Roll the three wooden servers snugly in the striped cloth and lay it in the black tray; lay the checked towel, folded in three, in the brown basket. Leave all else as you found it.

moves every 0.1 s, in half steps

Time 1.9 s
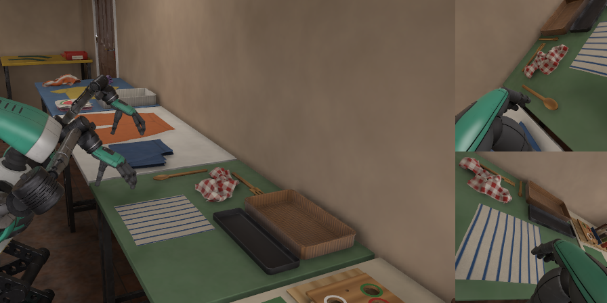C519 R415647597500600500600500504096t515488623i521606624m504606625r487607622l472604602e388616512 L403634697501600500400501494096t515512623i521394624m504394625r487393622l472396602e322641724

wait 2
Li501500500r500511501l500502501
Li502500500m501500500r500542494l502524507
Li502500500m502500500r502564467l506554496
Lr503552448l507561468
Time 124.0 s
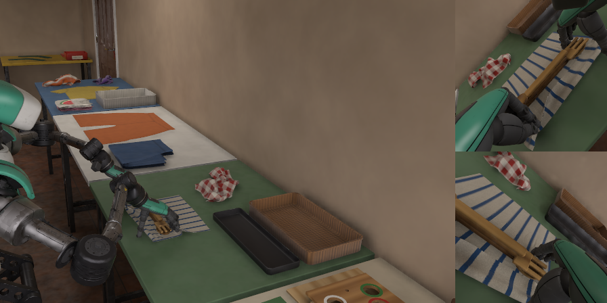C519 R451682582502600500588498548096t515488623i521604625m504607625r487607622l472604602e428648485 L415674622499600500403499477000t514454624i521450626m504453625r488453622l473451609e327630672

hold
Ri500503499
R496508498m501493502
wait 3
R500488500497498505500
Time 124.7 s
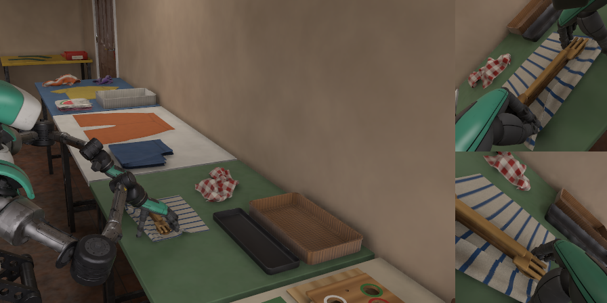C519 R450682581502600500588498548096t515488623i521604625m504606625r487607622l472604602e428648485 L415674622499600500403499477000t514454624i521450626m504453625r488453622l473451609e327630672

R500468500494496505500
R500450500494496502500m500498501
R492448496496498501500m499504499 L498498501
R472466482m499506498
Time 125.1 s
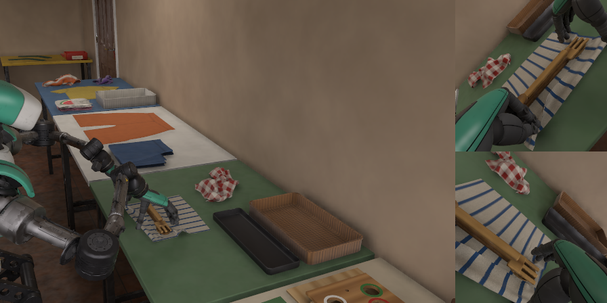C519 R450674581500600497587502549096t515487623i521604625m504601627r487607622l472604602e429645487 L415674622499600500403499477000t514454624i521450626m504453625r488453622l473451609e327630672

R451488463498500501500
R439500451
R439504454m500501500e489494458
R455516467
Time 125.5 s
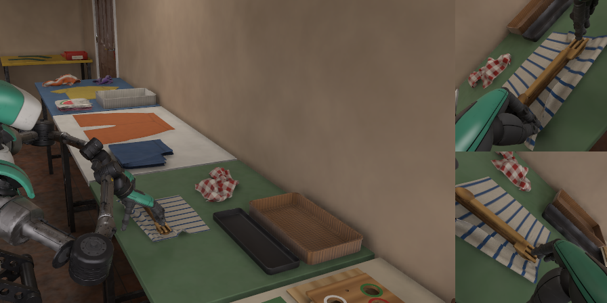C519 R439672573500600497587502549096t515488623i521604625m504606625r487607622l472604602e427644480 L415674622499600500403499477000t514454624i521450626m504453625r488453622l473451609e327630672

R473530480
R489538493
R496538498
R500524500
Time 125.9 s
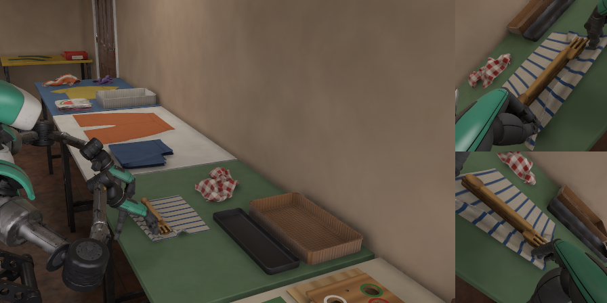C519 R435679570499600496587502549096t515488623i521604625m504606625r487607622l472604602e425646477 L415674622499600500403499477000t514454624i521450626m504453625r488453622l473451609e327630672

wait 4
R500500500
hold
R500502500
hold
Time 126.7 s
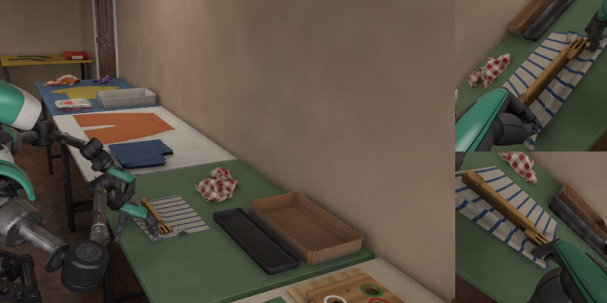C519 R435681570499600496587502549096t515488623i521604625m504606625r487607622l472604602e425647476 L415674622499600500403499477000t514454624i521450626m504453625r488453622l473451609e327630672

hold
hold
hold
R499500498
R499502498
hold
hold
R500500500
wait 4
R500502500
hold
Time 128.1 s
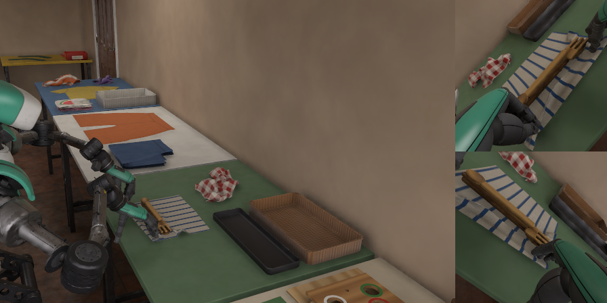C519 R435681570500600496587502549096t515488623i521604625m504606625r487607622l472604602e425647476 L415674622499600500403499477000t514454624i521450626m504453625r488453622l473451609e327630672

hold
hold
R493500498500500497500
R486498493
R481498490500500497500
